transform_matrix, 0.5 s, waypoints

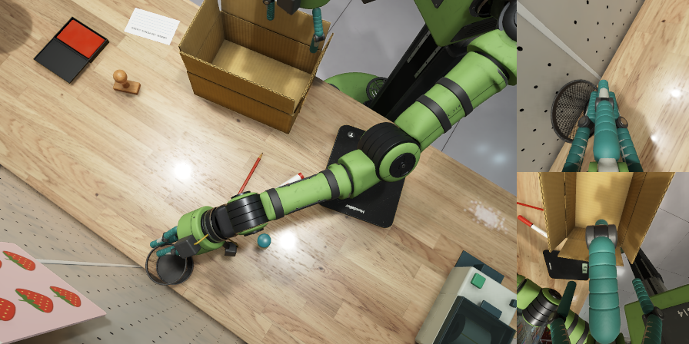R 410 53 280, 0 0 -100, 0 -100 0, 102. L 796 329 83, 81 -5 -59, -7 -100 0, 13. Camera 633 440 897, -9 -23 -97, -95 32 1
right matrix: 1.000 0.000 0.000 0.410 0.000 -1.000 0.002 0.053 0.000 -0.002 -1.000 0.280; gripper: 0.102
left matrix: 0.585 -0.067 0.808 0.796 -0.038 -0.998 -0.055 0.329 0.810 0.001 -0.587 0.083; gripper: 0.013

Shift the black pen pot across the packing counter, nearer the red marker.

right matrix: 1.000 0.000 0.001 0.410 0.000 -1.000 0.002 0.053 0.001 -0.002 -1.000 0.280
left matrix: 0.572 -0.217 0.791 0.767 -0.131 -0.976 -0.173 0.273 0.810 -0.005 -0.586 0.108; gripper: 0.000
